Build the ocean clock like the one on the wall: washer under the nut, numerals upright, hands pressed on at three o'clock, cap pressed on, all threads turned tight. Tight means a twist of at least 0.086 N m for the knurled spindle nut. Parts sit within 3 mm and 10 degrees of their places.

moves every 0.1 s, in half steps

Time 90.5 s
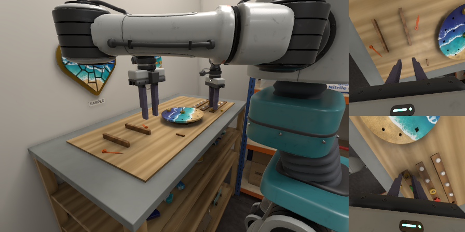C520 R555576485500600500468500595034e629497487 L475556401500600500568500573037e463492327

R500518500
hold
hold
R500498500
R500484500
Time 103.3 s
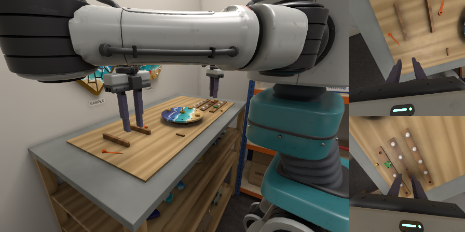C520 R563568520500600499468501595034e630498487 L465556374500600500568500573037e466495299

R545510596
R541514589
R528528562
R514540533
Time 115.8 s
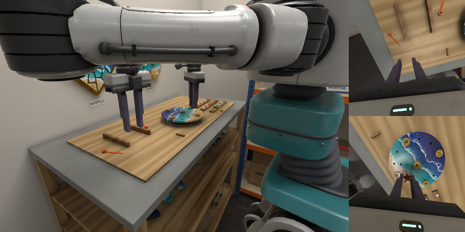C520 R521564451500600500465500594025e589496481 L465556375500600500568500573037e466495300

R469522444
R484536472
R493528492
hold
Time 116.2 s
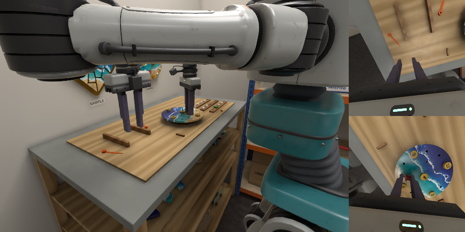C520 R516570443500600500465500594025e583499477 L465556375500600500568500573037e466495300

R500502500500498500500
R500500500
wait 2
R500500500
R500502500
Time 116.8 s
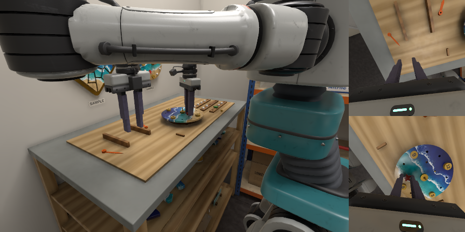C520 R516570443500600500465500594025e583499477 L465556375500600500568500573037e466495300

R500508500
R500510500
R500508500
hold
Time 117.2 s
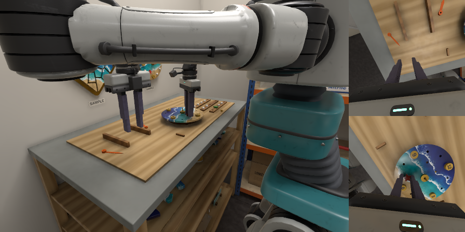C520 R516571443500600500465500594025e583500477 L465556375500600500568500573037e466495300

hold
hold
R500504500
R500508500500500500510
hold
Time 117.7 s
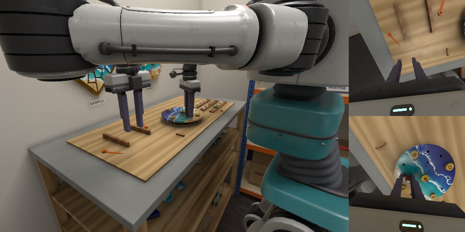C520 R516572443500600500465500594025e583501477 L465556375500600500568500573037e466495300

hold
hold
hold
hold
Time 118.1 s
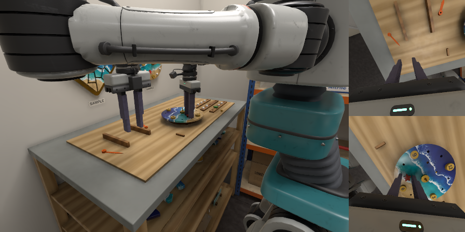C520 R516573443500600500465500594035e583501477 L465556375500600500568500573037e466495300

R500498500
R500488500
R502474503
R517460523500494500500
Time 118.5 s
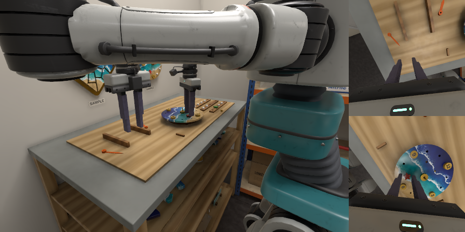C520 R516569444500600500464500593035e583499477 L465556375500600500568500573037e466495300

R535456542500486500508
R554476564500478500500
R565498580500474500500
R571510586500472500500
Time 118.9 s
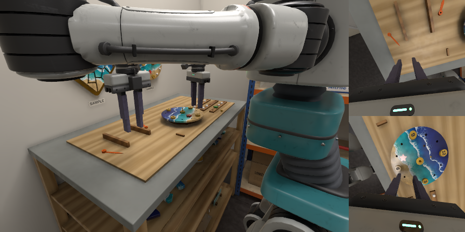C520 R527565456500600500451500587043e597497484 L465556375500600500568500573037e466495300

R571510586500472500500
R571510586501472497500
R570510585501472497500
R570512585500472500500e584496506
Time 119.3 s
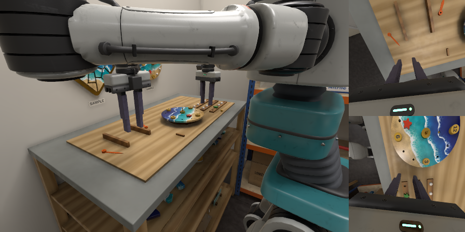C520 R544567477500600500432500573043e617498488 L465556375500600500568500573037e466495300

R571512586500470500500
R571512586502470499500
R565516580502474499500
R546532557502482499500
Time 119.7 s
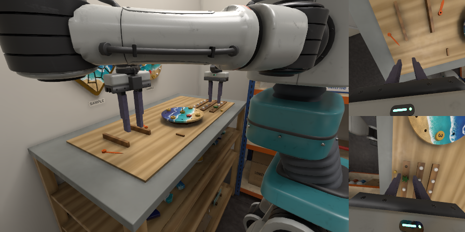C520 R559570494499600500419500558043e633498487 L465556375500600500568500573037e466495300

R524542530502490499500
R509530511
hold
R500502500500500500500
hold
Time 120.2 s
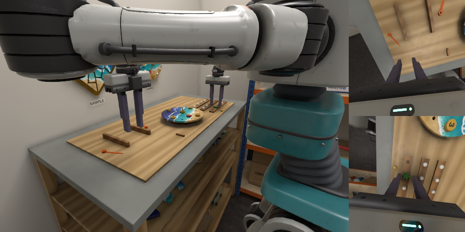C520 R561576497500600500417500556043e635500486 L465556375500600500568500573037e466495300

hold
R501510497
R501520497500498500460
R501516497500498500460
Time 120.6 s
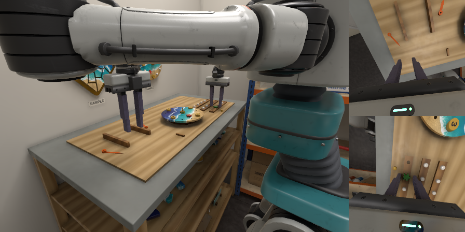C520 R561578496500600500417500555043e635501486 L465556375500600500568500573037e466495300

R500506500500500500460
R500500500500500500468
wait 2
R500498500
R498482501
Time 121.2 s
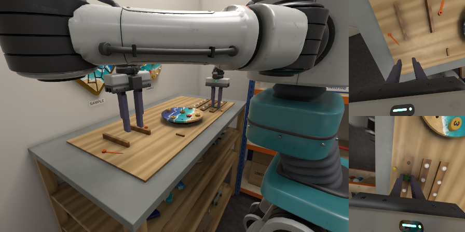C520 R561579496500600500416500555026e635501486 L465556375500600500568500573037e466495300

R497464499
R485446490
R468438476
R442450461e445480508
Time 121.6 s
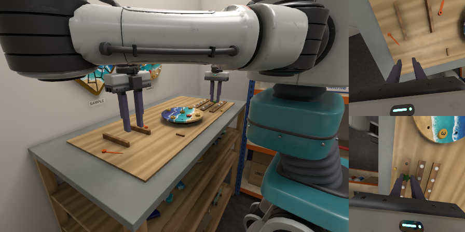C520 R559570495499600500416499555026e633498487 L465556375500600500568500573037e466495300

R423472449e423486506
R415486442e416492501
R414488440
R417486441
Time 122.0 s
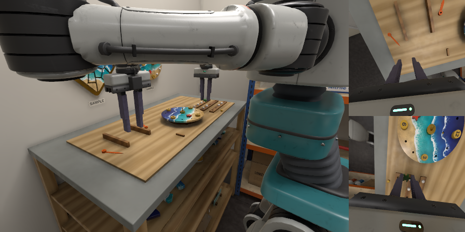C520 R542564484500600500416500555026e615496488 L465556375500600500568500573037e466495300

R415486442
R415486442
R415486442
R415486442
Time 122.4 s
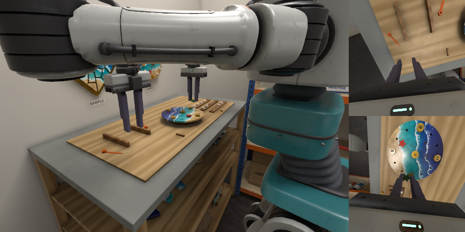C520 R522560470500600500416500555026e595495483 L465556375500600500568500573037e466495300

R415486442
R415486442
R418490443
R429518450
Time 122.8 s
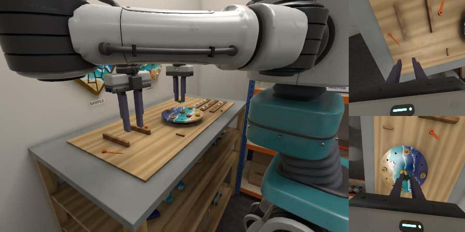C520 R503557457501600500416501555026e576493473 L465556375500600500568500573037e466495300

R445546462
R469560481
R490552494
R500532500
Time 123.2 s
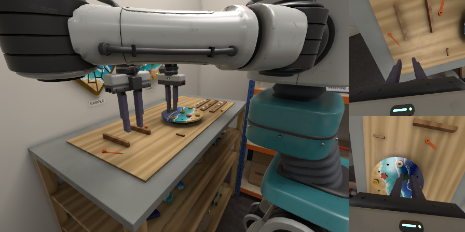C520 R495567452500600500416500555026e569499467 L465556375500600500568500573037e466495300

R501512502
hold
hold
R502502499
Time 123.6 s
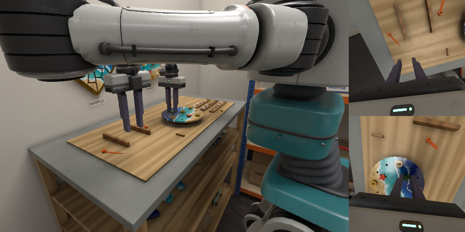C520 R495570452500600500416500555026e569499467 L465556375500600500568500573037e466495300

hold
R502508499
R500510500
R500508500
